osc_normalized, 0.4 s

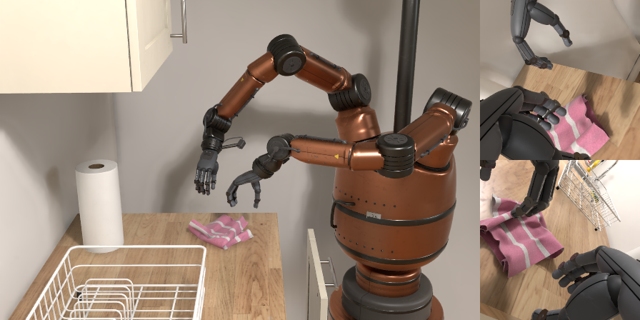R 532 -307 994, 6 5 -100, 88 47 7, 40, tips 13 13 105, 18 66 105, 3 66 105, -10 66 102. L 522 -164 988, 2 -3 -100, -47 88 -3, 50, tips 13 -8 105, 18 -71 105, 3 -71 105, -10 -71 102. Camera 1668 1024 1694, -65 -68 -33, -72 69 -1

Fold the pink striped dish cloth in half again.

[0.000, 0.000, 0.000, 0.000, 0.000, 0.000, 0.01, 0.000, 0.000, 0.000, 0.000, 0.000, 0.000, 0.000, 0.000, 0.000, 0.000, 0.000, 0.000, 0.009, -0.033, -0.139, 0.020, 0.001, -0.071, -0.25, 0.000, 0.000, 0.000, 0.000, 0.000, 0.000, 0.000, 0.000, 0.000, 0.000, 0.000, 0.000]
